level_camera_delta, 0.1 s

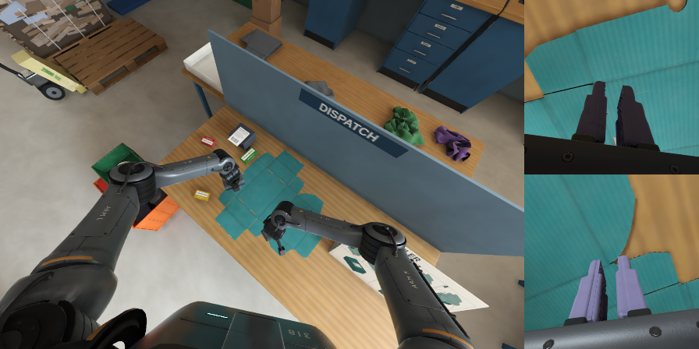R 47 886 48, 0 100 0, -85 0 -53, 16. L -135 886 270, 0 100 0, 93 0 37, 16. Base. Head 10 69. Camera 1764, 0 93 36, 100 0 0

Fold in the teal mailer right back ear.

R500500499 L500500499500500500500 B512505443
